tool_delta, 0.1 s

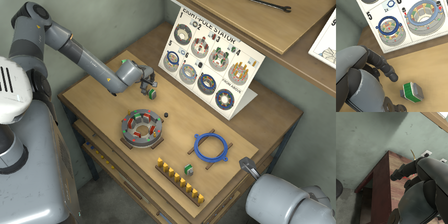R 252 705 241, 0 100 0, 95 0 31, 71, tips 17 -13 122, 29 105 124, 6 44 75, -13 40 67. L -91 1117 909, 0 100 -1, -29 -1 -96, 25, tips 17 -18 123, 26 -74 125, 6 -44 75, -13 -40 66. Base. Camera 1200, 0 82 57, 100 1 0

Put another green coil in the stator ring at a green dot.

R500501500t500500500i500500500m500500500r500500500 L510494513500500500495t500496500i499505500m500500500r500500500 B500500500
